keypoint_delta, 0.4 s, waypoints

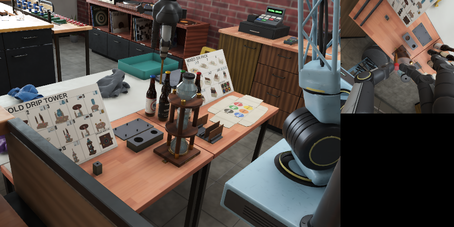R 4 293 1039, -1 100 0, -9 0 100, 10, tips 0 -19 175, 30 95 176, 0 14 178, -30 94 176. Base. Camera 772, 5 46 89, 99 -10 0

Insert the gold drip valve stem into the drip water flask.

R610449558500499512501499492t500513495i500500500m500480491r500500500 B500500500
